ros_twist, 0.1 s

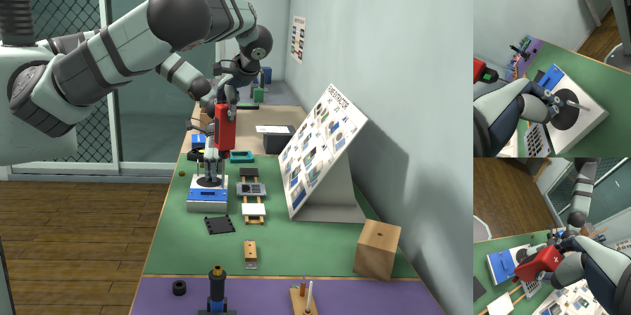R 457 -169 243, -3 0 -100, 11 99 -1, 35, tips 15 14 104, 21 62 105, 5 62 105, -8 36 46. L 462 -81 41, 1 -1 -100, 53 85 0, 0, tips 11 -38 100, 21 -38 104, 3 -42 104, -9 -35 50. Base. Camera -9 -966 495, 49 79 -36, 85 -52 3

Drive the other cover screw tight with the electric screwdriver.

right_twist: {linear: {x: 0.000, y: 0.000, z: 0.000}, angular: {x: 0.00, y: 0.00, z: 0.00}}
right_gripper: {position: 0.020}
right_thumb: {thumb_x: 0.000, thumb_y: 0.000, thumb_z: 0.000}
right_index: {index_x: 0.000, index_y: 0.000, index_z: 0.000}
right_middle: {middle_x: 0.000, middle_y: 0.000, middle_z: 0.000}
right_ring: {ring_x: 0.000, ring_y: 0.000, ring_z: 0.000}
left_twist: {linear: {x: 0.000, y: 0.000, z: 0.000}, angular: {x: 0.00, y: 0.00, z: 0.00}}
left_gripper: {position: 0.000}
left_thumb: {thumb_x: 0.000, thumb_y: 0.000, thumb_z: 0.000}
left_index: {index_x: 0.000, index_y: 0.000, index_z: 0.000}
left_middle: {middle_x: 0.000, middle_y: 0.000, middle_z: 0.000}
left_ring: {ring_x: 0.000, ring_y: 0.000, ring_z: 0.000}
cmd_vel: {linear: {x: 0.000, y: 0.000}, angular: {z: 0.00}}
